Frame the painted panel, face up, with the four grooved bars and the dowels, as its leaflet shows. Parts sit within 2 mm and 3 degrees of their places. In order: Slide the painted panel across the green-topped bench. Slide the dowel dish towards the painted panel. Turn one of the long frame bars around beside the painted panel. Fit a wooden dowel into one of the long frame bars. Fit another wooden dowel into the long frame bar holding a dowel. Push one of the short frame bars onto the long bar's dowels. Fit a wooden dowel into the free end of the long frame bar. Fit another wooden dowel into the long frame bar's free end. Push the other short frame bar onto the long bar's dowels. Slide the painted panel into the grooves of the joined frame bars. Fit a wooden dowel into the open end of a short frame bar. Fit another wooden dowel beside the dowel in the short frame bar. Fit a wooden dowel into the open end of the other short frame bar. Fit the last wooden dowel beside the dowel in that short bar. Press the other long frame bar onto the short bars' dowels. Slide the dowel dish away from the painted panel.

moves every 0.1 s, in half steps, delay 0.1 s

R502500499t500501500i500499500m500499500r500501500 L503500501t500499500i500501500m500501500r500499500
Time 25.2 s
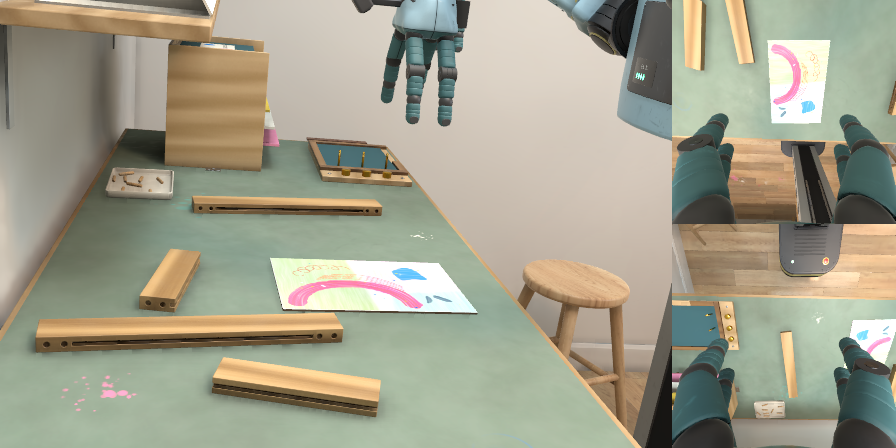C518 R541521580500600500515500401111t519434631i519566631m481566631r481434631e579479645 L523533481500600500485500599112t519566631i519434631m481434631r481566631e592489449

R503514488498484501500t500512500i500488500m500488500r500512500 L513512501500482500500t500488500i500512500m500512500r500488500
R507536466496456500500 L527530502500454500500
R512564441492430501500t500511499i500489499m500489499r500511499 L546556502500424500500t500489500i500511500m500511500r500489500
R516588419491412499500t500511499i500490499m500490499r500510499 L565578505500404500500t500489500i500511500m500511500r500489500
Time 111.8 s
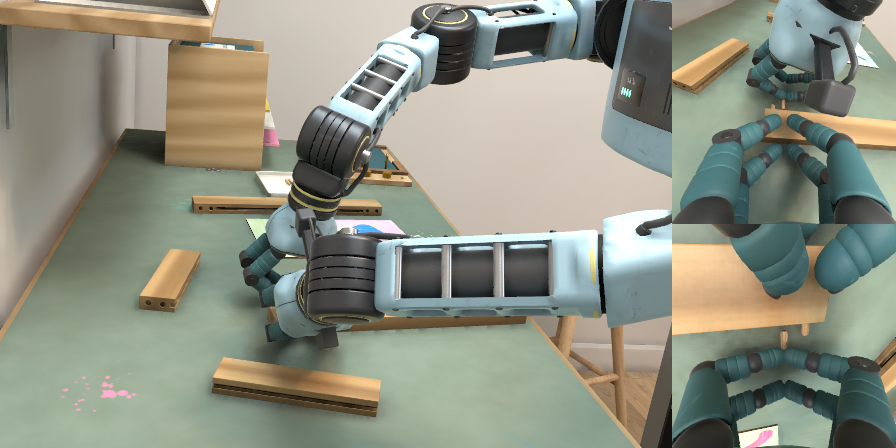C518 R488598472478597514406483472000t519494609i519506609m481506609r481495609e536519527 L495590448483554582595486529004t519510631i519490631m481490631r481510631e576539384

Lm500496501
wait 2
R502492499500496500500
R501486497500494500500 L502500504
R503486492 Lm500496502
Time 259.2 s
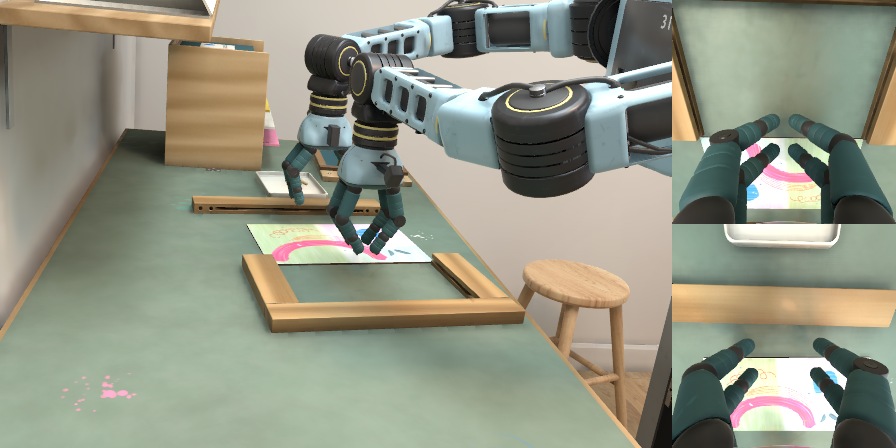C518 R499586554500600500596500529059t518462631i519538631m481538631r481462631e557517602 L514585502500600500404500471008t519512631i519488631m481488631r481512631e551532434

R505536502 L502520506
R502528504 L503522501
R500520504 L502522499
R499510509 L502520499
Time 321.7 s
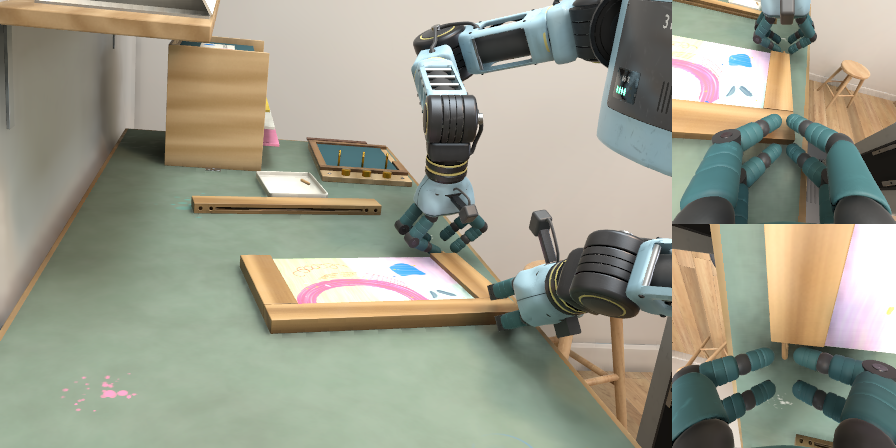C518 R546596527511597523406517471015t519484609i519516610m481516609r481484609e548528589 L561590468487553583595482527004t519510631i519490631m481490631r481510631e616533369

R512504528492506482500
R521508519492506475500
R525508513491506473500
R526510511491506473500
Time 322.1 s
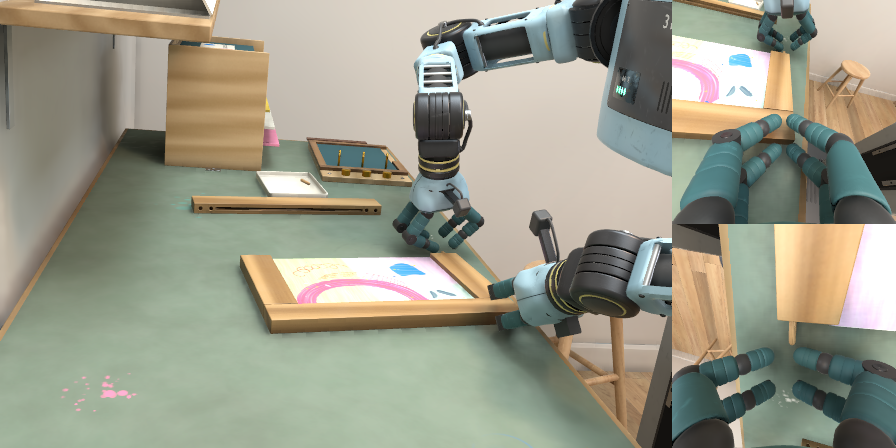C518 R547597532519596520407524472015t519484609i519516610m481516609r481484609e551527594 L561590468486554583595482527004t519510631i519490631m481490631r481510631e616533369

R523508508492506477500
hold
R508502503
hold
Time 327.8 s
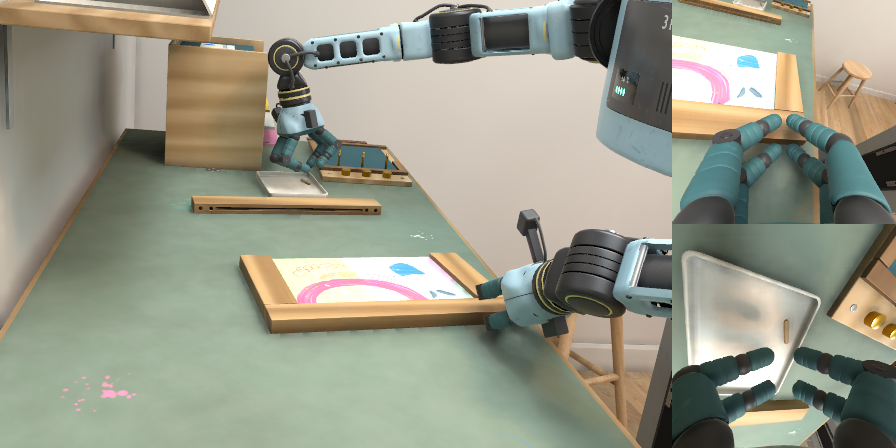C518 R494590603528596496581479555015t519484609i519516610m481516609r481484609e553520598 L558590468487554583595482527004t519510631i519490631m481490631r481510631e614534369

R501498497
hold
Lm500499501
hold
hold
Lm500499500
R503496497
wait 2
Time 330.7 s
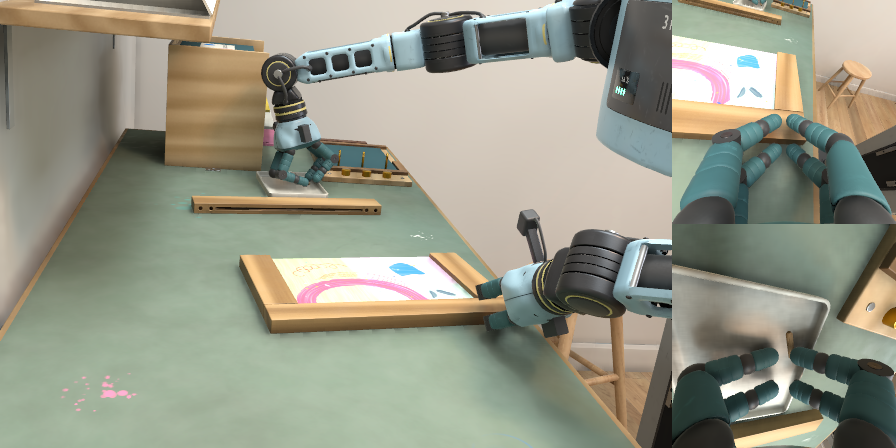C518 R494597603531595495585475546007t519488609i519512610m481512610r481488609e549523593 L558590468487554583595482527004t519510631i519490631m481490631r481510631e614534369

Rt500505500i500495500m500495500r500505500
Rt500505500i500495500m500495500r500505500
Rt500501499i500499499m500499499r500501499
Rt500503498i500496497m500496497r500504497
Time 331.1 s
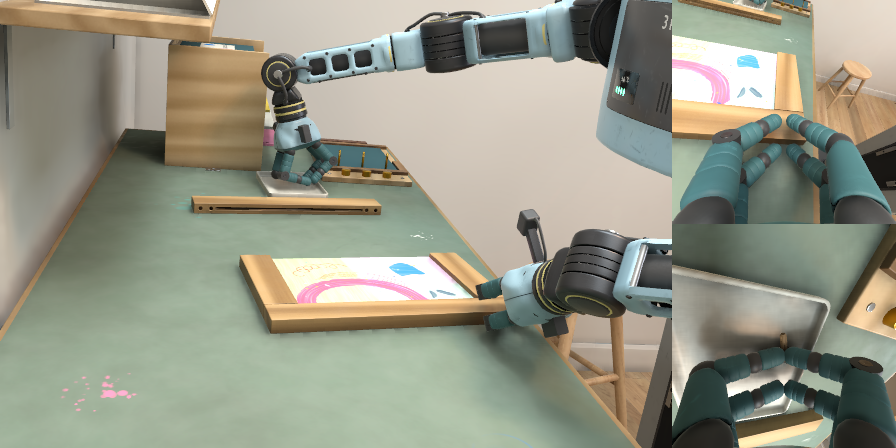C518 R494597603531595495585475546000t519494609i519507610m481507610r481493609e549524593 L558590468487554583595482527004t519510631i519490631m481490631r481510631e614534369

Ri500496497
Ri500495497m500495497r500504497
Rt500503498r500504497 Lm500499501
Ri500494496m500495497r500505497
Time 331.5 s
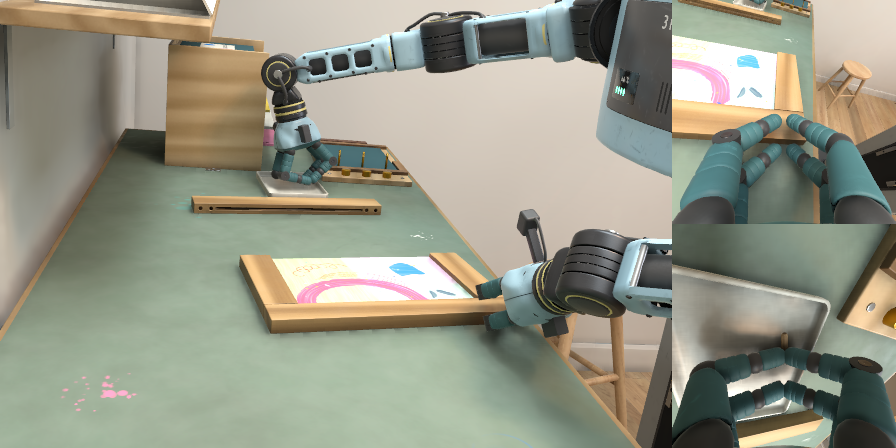C518 R494597603531595495585475546000t519494609i519507609m481506608r481494608e549524593 L558590468487554583595482527004t519510631i519490631m481490631r481510631e614534369

Rt500504497m500495496
R502496499i500493495m500494496r500506496
R502490499t500505497
R502480499t500505496i500492494m500493495r500507495
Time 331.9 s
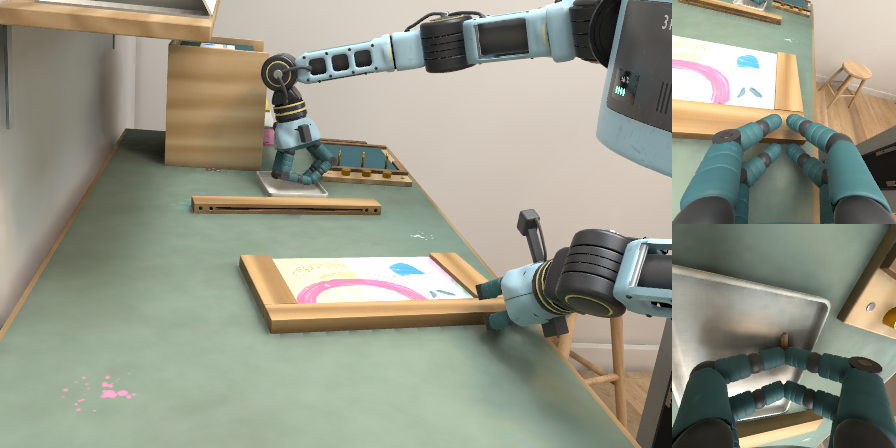C518 R494597603531595495585475546000t519494609i519507609m481505608r481494608e549524593 L558590468487554583595482527004t519510631i519490631m481490631r481510631e615534369

R504472498i500491494
R509462492498488501500t500506496i500490493m500492494r500508494
R519454479493466503500e527470537
R528452460487436506500t500507495i500489491m500491493r500509493
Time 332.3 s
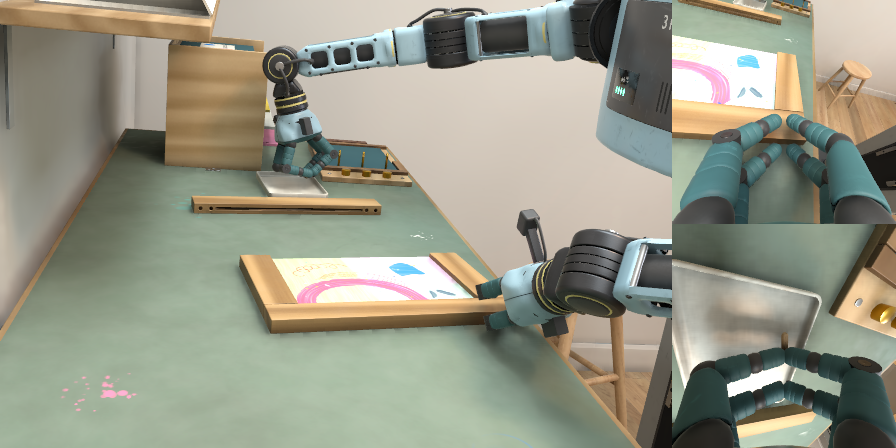C518 R494593602531595495584475548000t519494609i519507609m481505608r481494608e550522595 L558590468487554583595482527004t519510631i519490631m481490631r481510631e615534369

R540458441482410508500
R553468425477392508500t500507494i500488490m500490492r500510492
R563476412477382508500
R571482398476376506500t500508494i500487489m500489491r500511491
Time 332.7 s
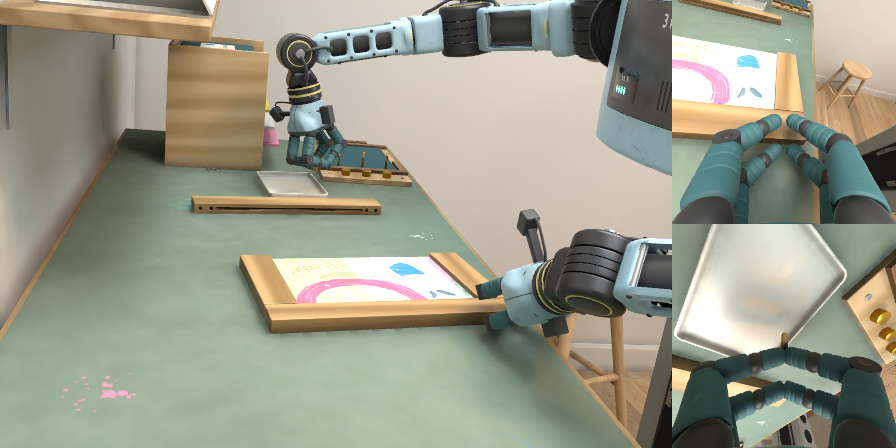C518 R500586594528596501553484583000t519494609i519507609m481505608r481494608e558517603 L558590468487554583595482527004t519510631i519490631m481490631r481510631e615534369

R578488388477374503500
R583492380478374501500
R585498374481374497500 Lm500499500
R586504370482374494500
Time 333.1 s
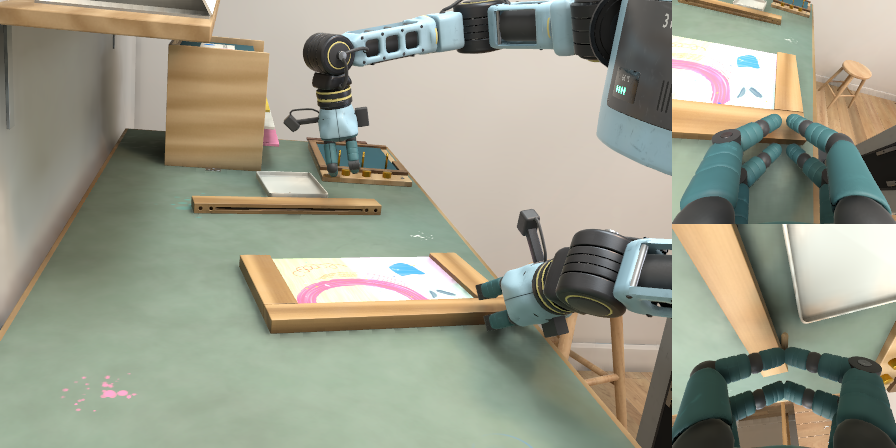C518 R511585577522597508490495599000t519495609i519507609m481505608r481495608e565515608 L558590468487554583595482527004t519510631i519490631m481490631r481510631e614534369

R588508369484374494500
R588514369485374491500e469512478
R585518372486374488500
R581522378488374488500
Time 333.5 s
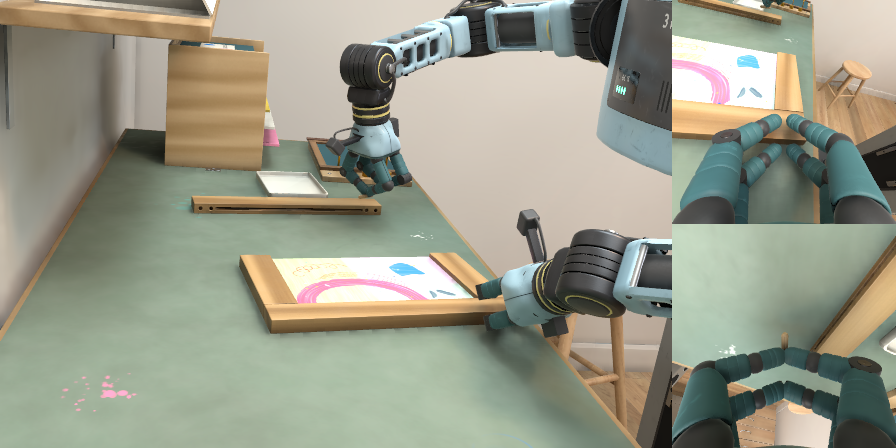C518 R524586557518597514429502571000t519495609i519507609m481505608r481495608e563517607 L558590468487554583595482527004t519510631i519490631m481490631r481510631e614534370

R576526387489374485500
R567530397491376484500
R557534410492378482500
R545538428496398485500
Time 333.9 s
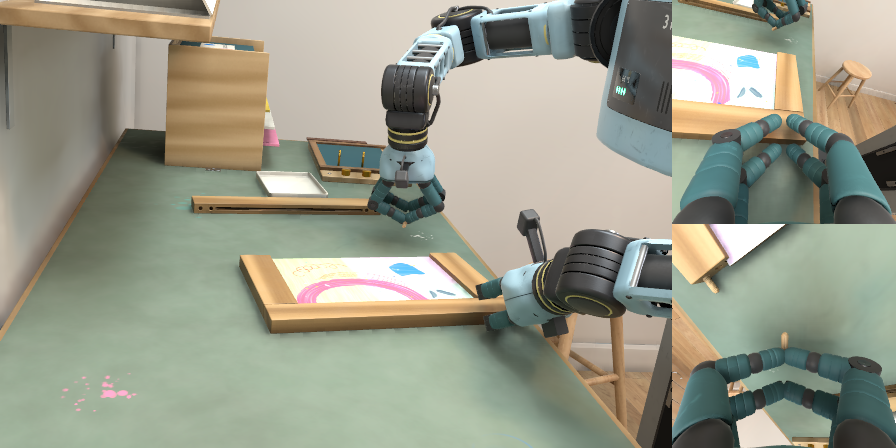C518 R535590540513597520401511510000t519495609i519507609m481505608r481495608e555521600 L558590468487553583595483527004t519510631i519490631m481490631r481510631e614534369

R535538444497432488500
R523534462498464494500
R513528479
R507518491
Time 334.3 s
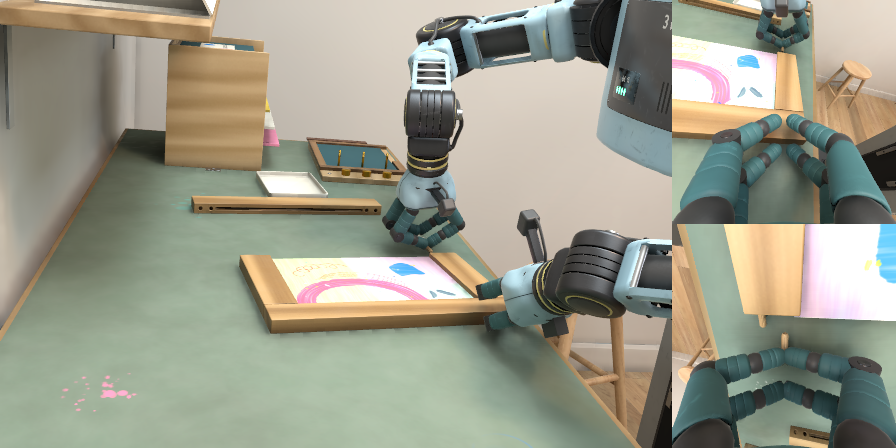C518 R540596531511597524405517473000t519495609i519507609m481505608r481495608e548525591 L558590467487553583595482527004t519510631i519490631m481490631r481510631e614534369

hold
hold
hold
hold
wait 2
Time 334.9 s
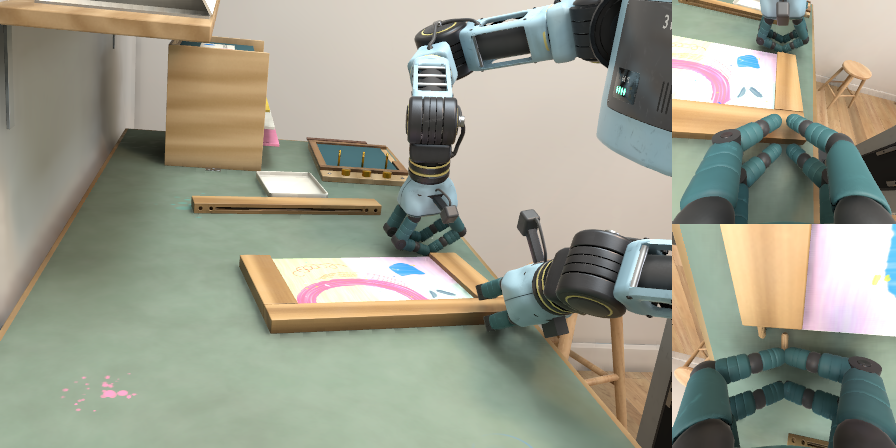C518 R541598530511597523406517472000t519495609i519507609m481505608r481495608e548527590 L558590467487553583595482527004t519510631i519490631m481490631r481510631e614534369

R501500502
hold
R501502502
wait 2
R502494499500496500500
R502490495500492500500
R503488492i500486488
hold
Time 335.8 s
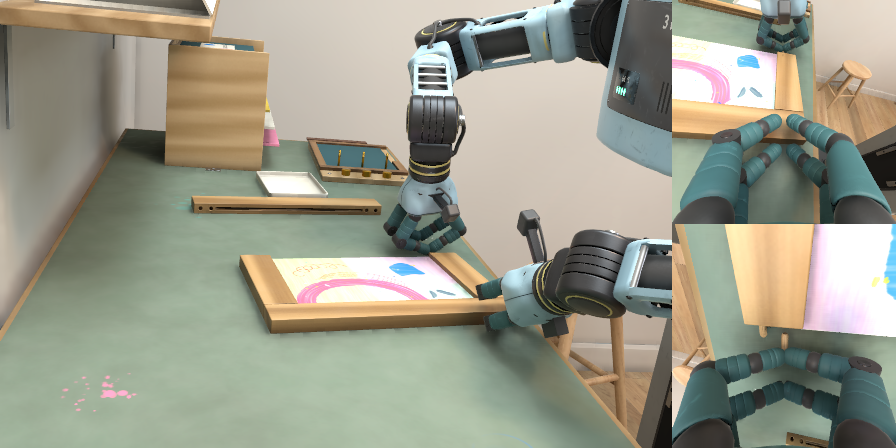C518 R541597530510597523406517470000t519495609i519507609m481505608r481495608e548526590 L558590467487553583595482527004t519510631i519490631m481490631r481510631e614534369

hold
R502498499
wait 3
R502498495497498499500 Lm500500501
R504498489
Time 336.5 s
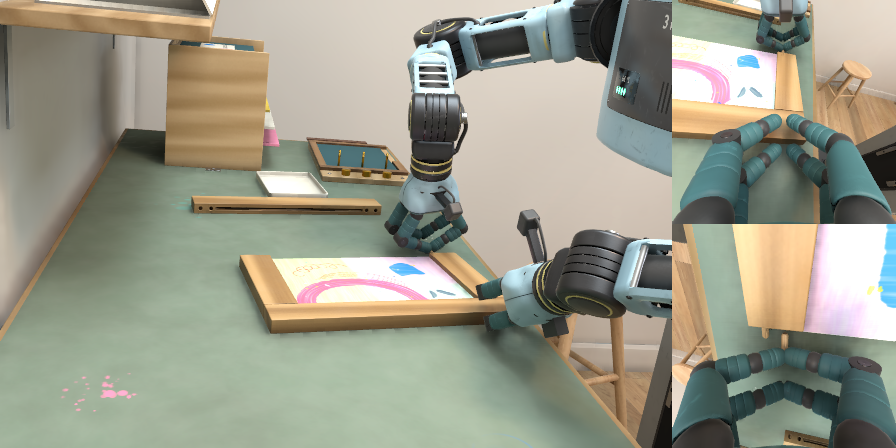C518 R541596529510597523407517469000t519494609i519507609m481505608r481495608e547526590 L558590467487553583595482527004t519510631i519490631m481490631r481510631e614534369

R504498485
R505498487
R503498488
R504498489 Lm500499500
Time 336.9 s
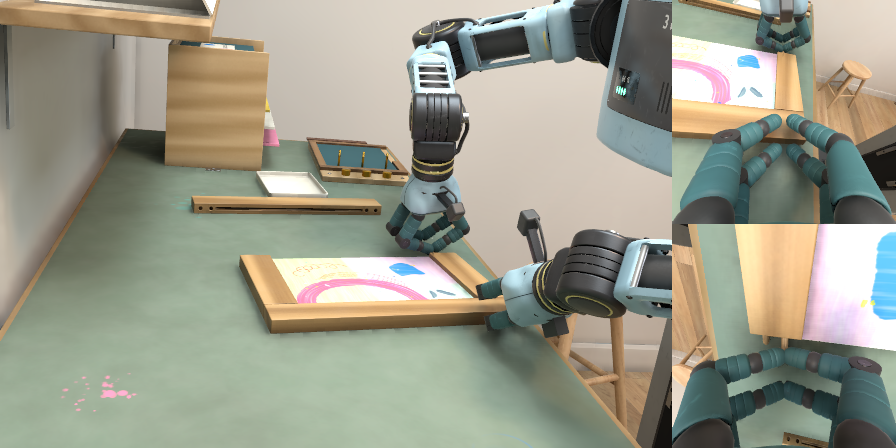C518 R541596527510597522407517468000t519494609i519507609m481505608r481495608e547527589 L558590467486553583595483527004t519510631i519490631m481490632r481510631e614534369

R506498489
R506498489
Lm500499500
R503498492 Lm500499500
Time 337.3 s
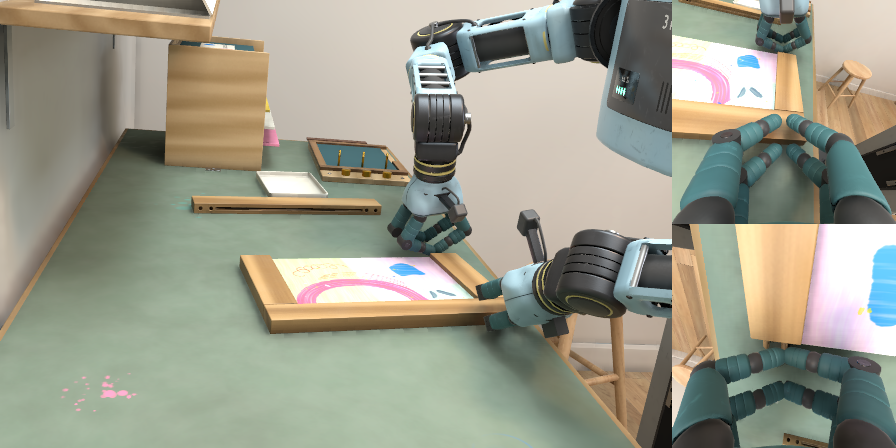C518 R542596525510597523407518468000t519494609i519507609m481505608r481495608e546527587 L558590467486554583595483527004t519510631i519490631m481490631r481510631e615534369

hold
L502500504
hold
hold
Rt500504497i500493494m500494496r500506496
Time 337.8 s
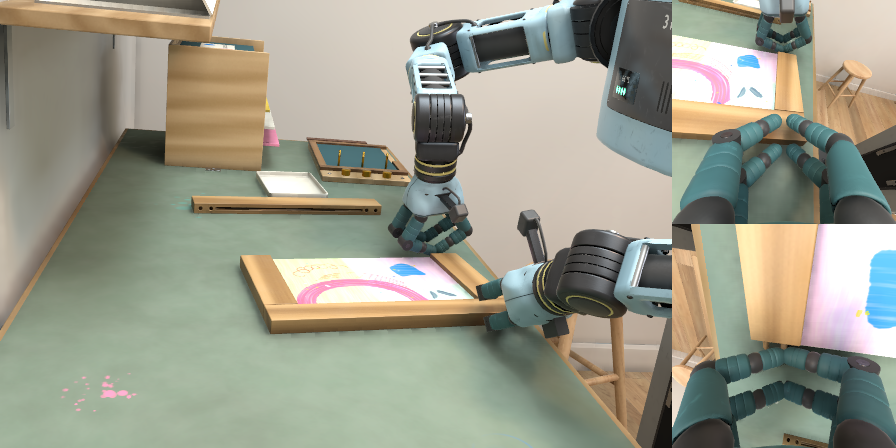C518 R542596525510597522407518468000t519494609i519506609m481505608r481495608e546527587 L558590467486554583595483527004t519510631i519490631m481490631r481510631e615534369

Rt500500501i500501500m500501500r500501500
Rt500489501i500511501m500510501r500490501
Rm500510500
Rm500508500
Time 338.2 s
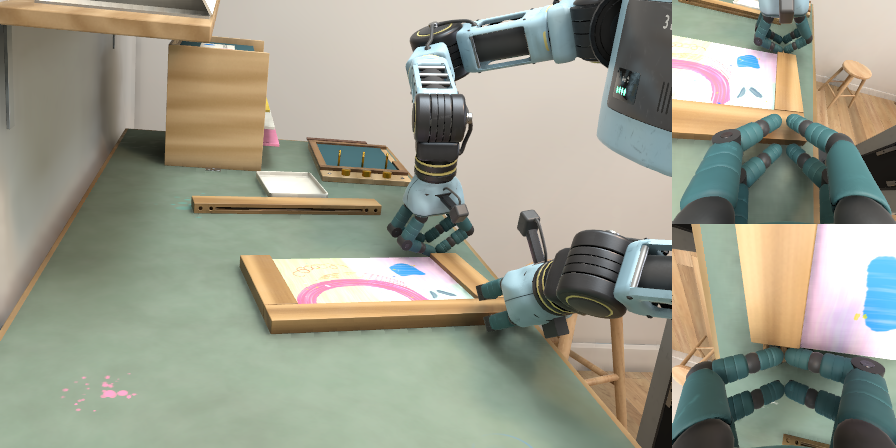C518 R542596524510597522407517468005t519489609i519511609m481510609r481490609e545527586 L558590467486554583595482527004t519510631i519490631m481490631r481510631e614534369

Rr500496500 Lm500498501
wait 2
Ri500501500
hold
R500500511 Lm500498501
R494500527i500501500
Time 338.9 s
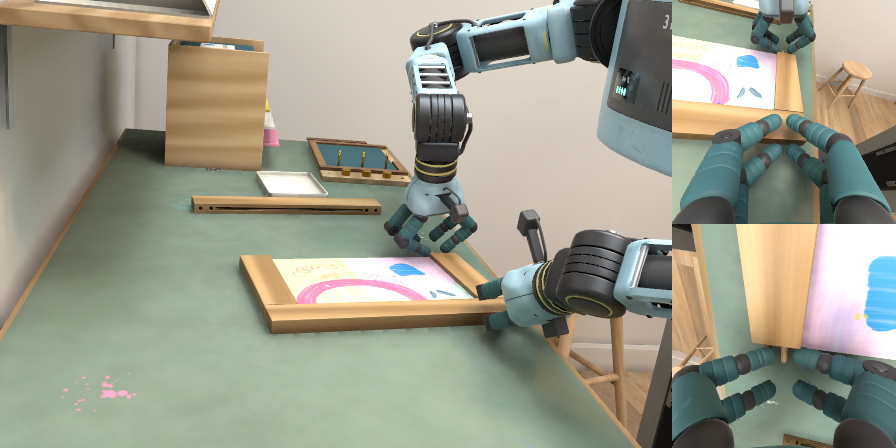C518 R542596524510597522407517468015t519484609i519516609m481516609r481484609e545527587 L558590467487554583595482527004t519510631i519490631m481490631r481510631e614534369

R496500537498502496500
R501502539498504490500
R511504530495506483500i500499500 Lm500498502
R520506522494508476500
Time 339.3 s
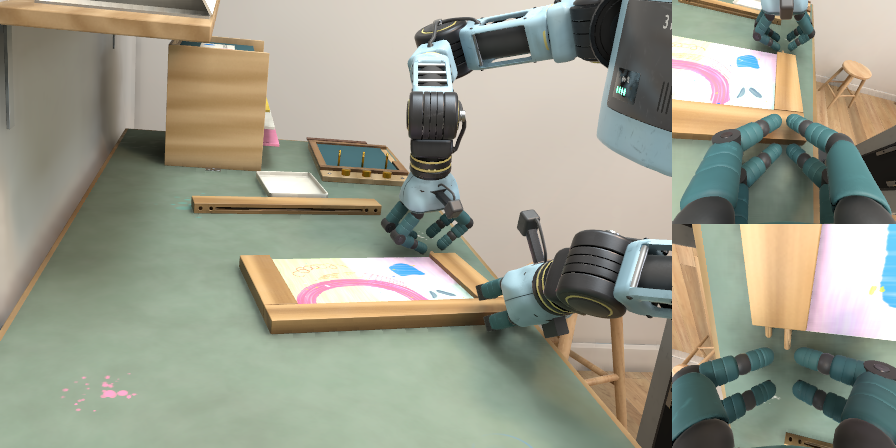C518 R541596529513597521407520469016t519484609i519517609m481516609r481484609e548526590 L558590467487553583595482527004t519510631i519490631m481490631r481510631e614534369

R526508515493510473500
R529510512493512473500 Lm500498501
R525508509494510476500
R516504506
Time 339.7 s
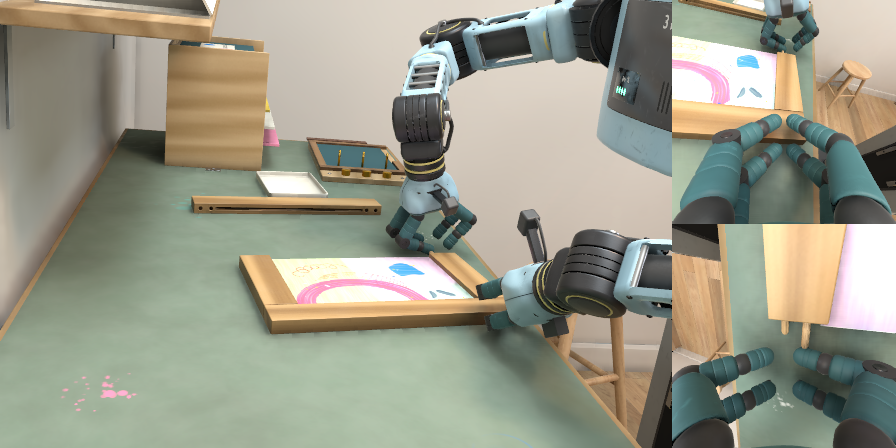C518 R545597532528595517409531473015t519484609i519516609m481516609r481484609e550526593 L558590467486554583595483527004t519510631i519490631m481491632r481510631e614534369

hold
R505500502498502496500 Lm500497500
R503500501
hold
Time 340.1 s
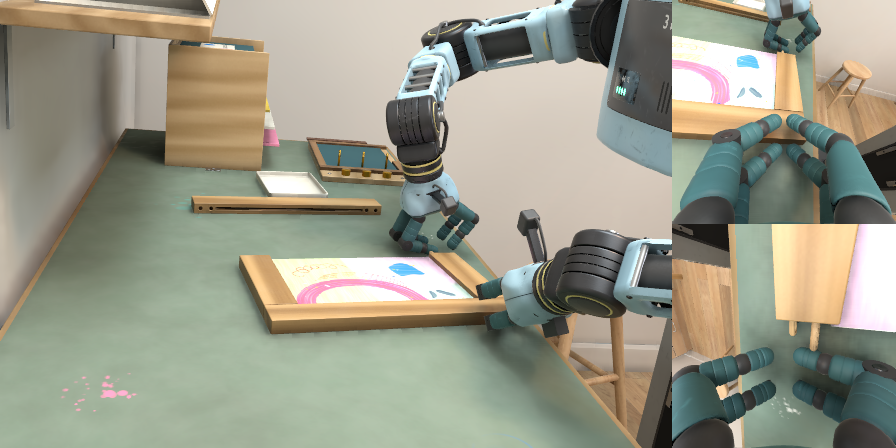C518 R547598532533593515410536474015t519484609i519516609m481516609r481484609e551527594 L558590468487553583595483527004t519510631i519490631m481490631r481510631e614534369

hold
R501500502
hold
R501500497 L501500502
R502500490 L500500504
R504500485 L499500507
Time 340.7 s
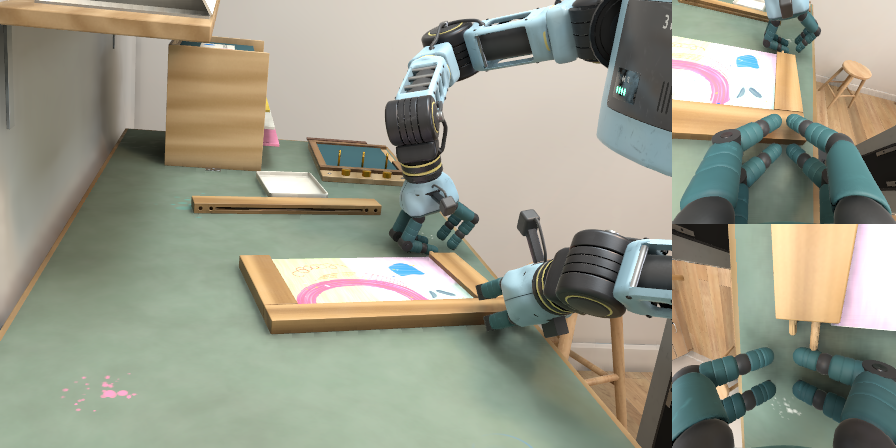C518 R547598532533593514410536474015t519484609i519516609m481516609r481484609e552527594 L558590468487554583595482527004t519510631i519490631m481490631r481510631e614534369

R506500482i500501500 L499500509
R507500480 L500500511
R509498476 L501500513m500496502r500500501
R509498476 L499500513
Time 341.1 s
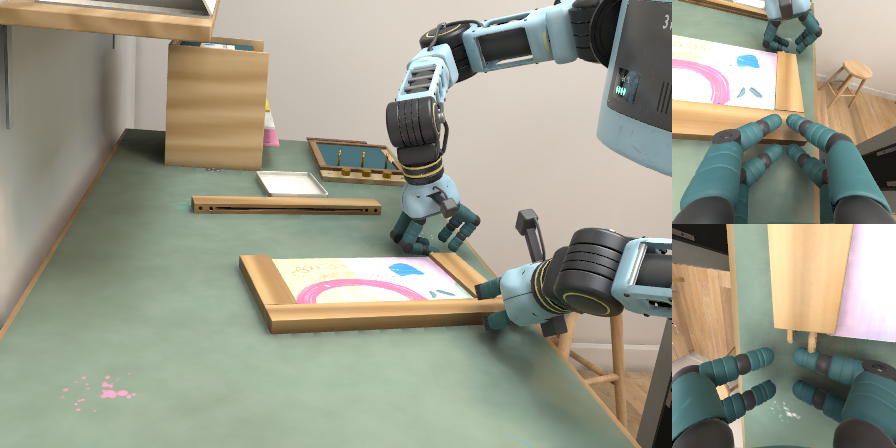C518 R547598530533593514410536475015t519484609i519515608m481516609r481484609e551527593 L557590468487554583595482527004t519510631i519490631m481491630r481510630e614535370

R509498475e484502478 L498500516
Re485500480 Lr500500501
R507498482i500501501
Lm500496503
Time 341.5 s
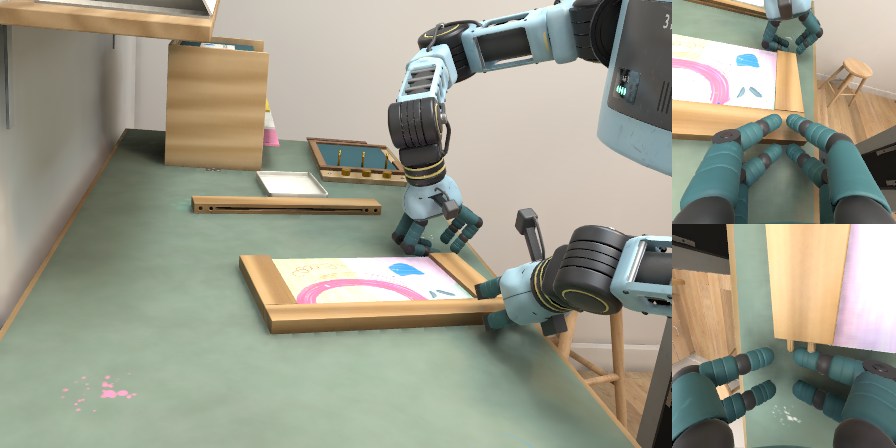C518 R548598528533593514410536476015t519484609i519516609m481516609r481484609e550527592 L557590468487555583595482527004t519510631i519490631m481491630r481510631e614535370

R507498486500494500500i500502501
hold
Lm500495503
Lr500500501
hold
Lm500494503
hold
L500500515
R505500491 L501500508m500494504r500500502
R502500499 L503500501
R499500509 L503500501
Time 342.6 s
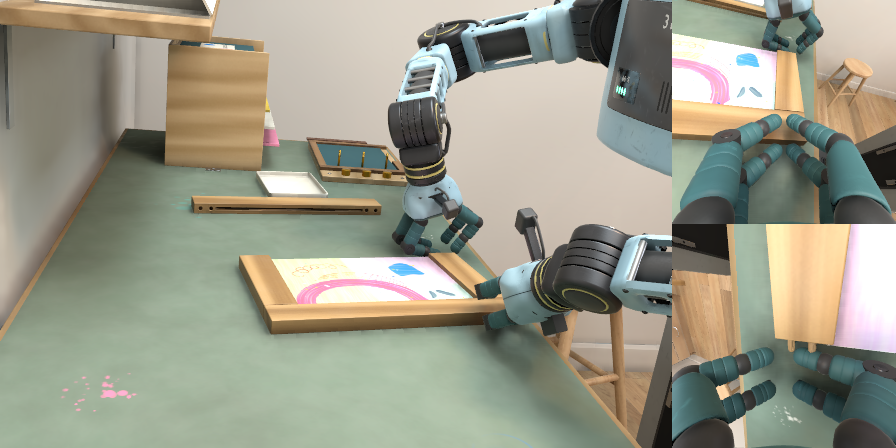C518 R548598528533593514410536476015t519484609i519516609m481516609r481484609e549527592 L557590468487555582595482527004t519510631i519490631m481491630r481510631e614535370

R495496519501494502500 L500496500m500494503
R488478523495496513500 L486480488504498505500r500501500
R482458523489498526500i500501501 L467462473505498507500m500494502r500500499
R479440518484500535500i500499500 L434456457507498510500m500498500
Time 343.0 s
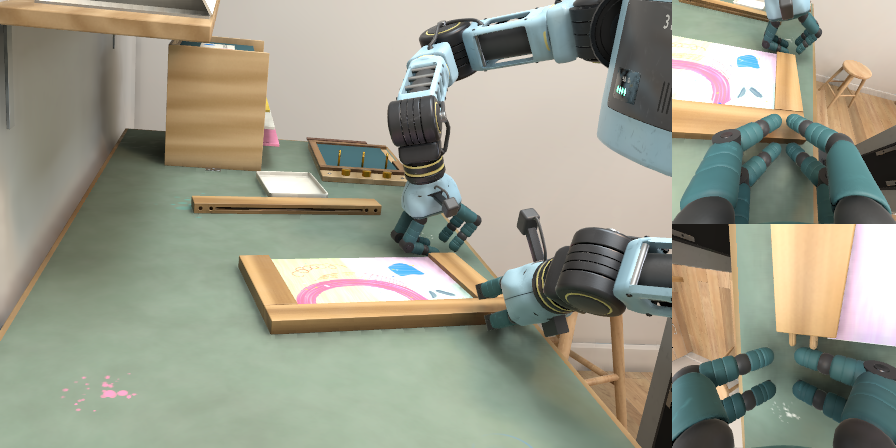C518 R547597530532594514410534474016t519484609i519517609m481516609r481484609e551526594 L557590467486554583595483527004t519510631i519490631m481488633r481510633e614534369

R478432514482500540500 L405462447507498512500m500503498r500500499
R477430512482500540500 L389478450507498512500m500504497e470526511
R478434509483500538500 L385494456507496512500m500504498
R483452507488500527500 L398510470506496513500
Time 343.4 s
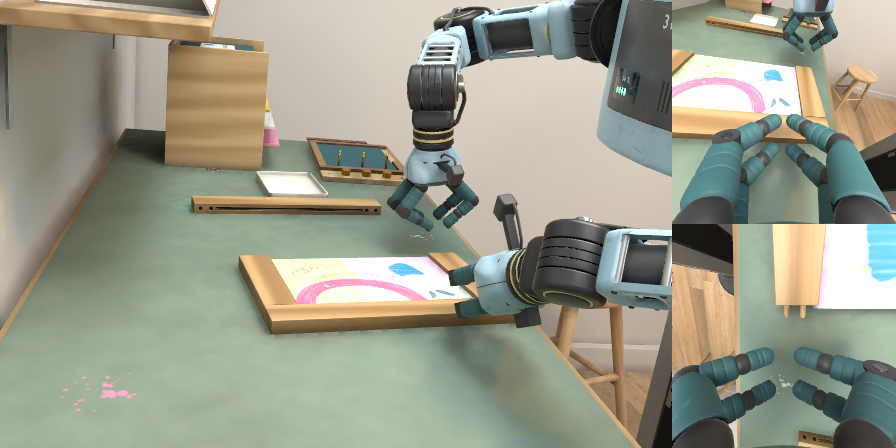C518 R543588533512599505405513472016t519484609i519516610m481516609r481484609e557520602 L545584460483550585595487527004t519510631i519490631m481488632r481510631e612533369

L416522482505496511500
L439530494504498509500
R501496502 L458534503
L474528511502498504500
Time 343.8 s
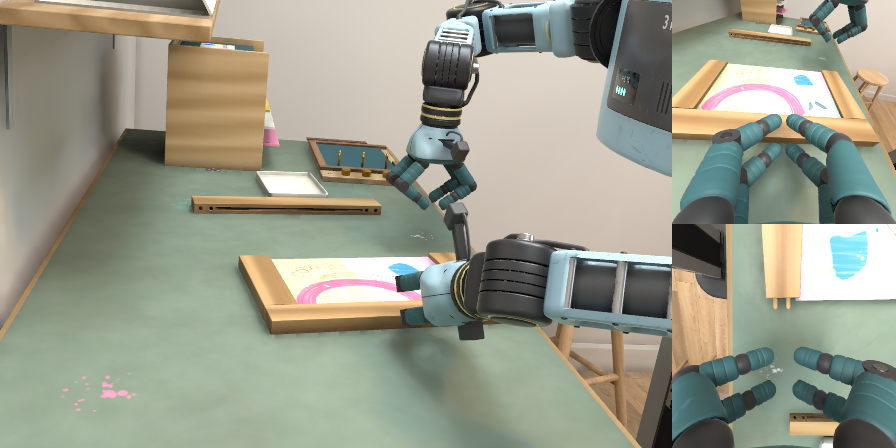C518 R540582533501600500404500472016t519484609i519516609m481516609r481484609e562517606 L530586456479546586596491528004t519510631i519490631m481490631r481510631e607541373

L486518513
L496512511
L501510506
hold
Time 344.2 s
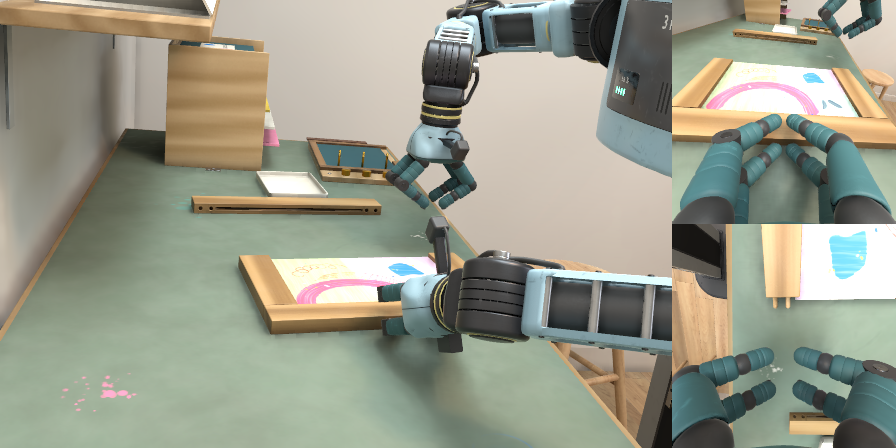C518 R540582533501600500404500472016t519484609i519516609m481516609r481484609e562517606 L526590457478545587596492528004t519510631i519490631m481490631r481510631e604545376

R502500499 L501506502
hold
Lm500499500
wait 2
Rt500498502i500502502m500502503r500498503
Rt500488513i500512513m500512514r500488514 Lm500498501
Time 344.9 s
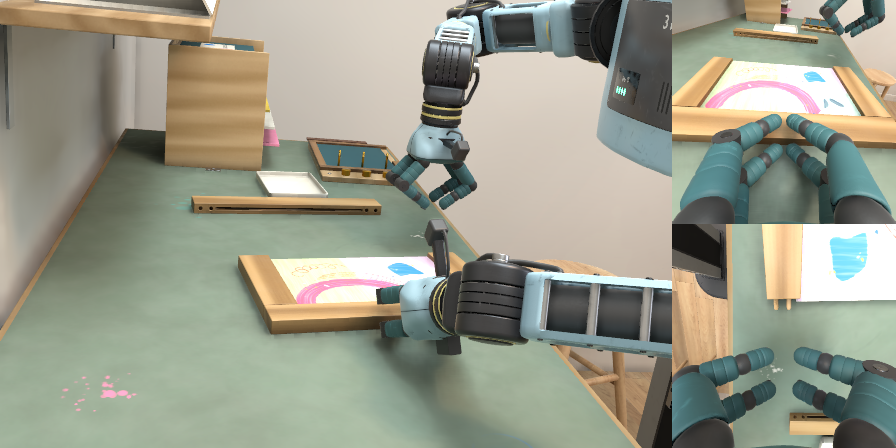C518 R540582533501600500404500472016t519484609i519516609m481516609r481484609e562517606 L526590458477545586596493529004t519510631i519490631m481491631r481510631e604546377

R503498501501500502500t500472521i500530522m500530522r500469522
Rt500461519i500542519m500542519r500458519 Lm500497501
Rt500464508i500537509m500537509r500463509
R500500500i500524501m500524501r500476501
